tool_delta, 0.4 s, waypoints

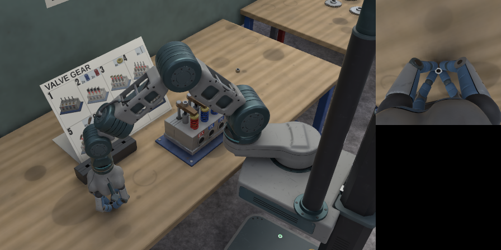R -240 978 746, 0 100 0, -95 0 32, 12, tips 0 -15 157, 17 0 156, 0 16 157, -17 0 157. Base. Camera 996, -1 67 75, 100 1 0

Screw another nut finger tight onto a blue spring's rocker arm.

R435475427500500452488t500507497i489500495m500489495r511500495 B500500500
